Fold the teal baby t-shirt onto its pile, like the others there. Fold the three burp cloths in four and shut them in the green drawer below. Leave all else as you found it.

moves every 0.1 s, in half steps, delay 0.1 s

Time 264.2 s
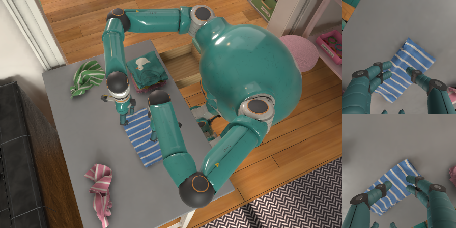C560 R461738383503600501508498600030t500476645i512523647m488523646e453682455 L493738365497600500464499407030t500524646i512477646m488477647e519678296

R505512481501476496500 L492512514501462504500
R508512479501476496500 L492512516501462504500
R508514477501474496500 L492514516501462504500
R511514476501474496500 L491514518501462504500
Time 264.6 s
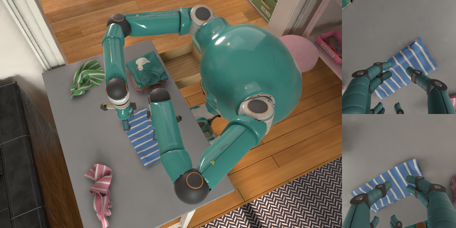C560 R462741378506600503490498599030t500476645i512523647m488523646e454685450 L491741369494600500492499400030t500524646i512477646m488477647e516679299

R511516474501474496500 L491514518501462504500
R511516474501474496500 L491514518501462504500e483502518
R511518474501474496500 L491516518501462504500e480502520
R512516472501476496500e509508467 L491518520501462504500e480506522
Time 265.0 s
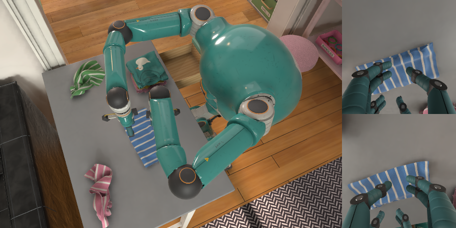C560 R465744373508600505470497595030t500476645i512523647m488523646e455687443 L489744373491600498520500402030t500524646i512477646m488477647e512680303

R513518474501478496500 L491516518501464502500
R511508476499480498500 L489510518501468504500
R510514484501484496500 L494512513501478502500
R505506489501490498500 L496508507499486502500
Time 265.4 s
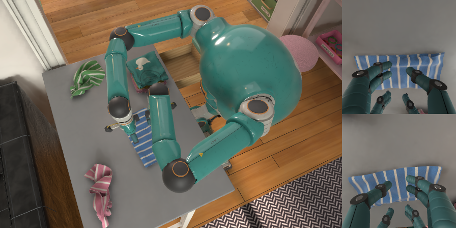C560 R467747368510599507455498589030t500476645i512523647m488523646e457689437 L487747376489599496544501410030t500524646i512477646m488477647e508682307

hold
L499500502500498500500
R500500500
hold
